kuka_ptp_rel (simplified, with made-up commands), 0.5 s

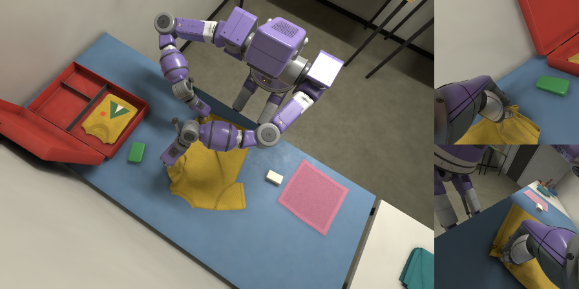R joints 97 77 -89 128 102 -54 -56, 322 -192 827, -2 -5 -100, -12 99 -4, 0, tips 15 40 125, 21 52 126, 4 49 126, -12 47 122. L joints 111 -6 -84 61 48 -67 67, 625 -176 914, 0 -14 -99, -99 14 -2, 0, tips 15 -40 124, 22 -51 126, 3 -48 126, -13 -47 122. Torso joints 381. Base. Camera 777 87 1899, -31 -11 -94, -53 84 8

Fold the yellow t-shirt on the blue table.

R: PTP_REL {A1 7.26, A2 -10.29, A3 1.46, A4 2.07, A5 -5.72, A6 -16.67, A7 21.99}
L: GRIP(0.4)
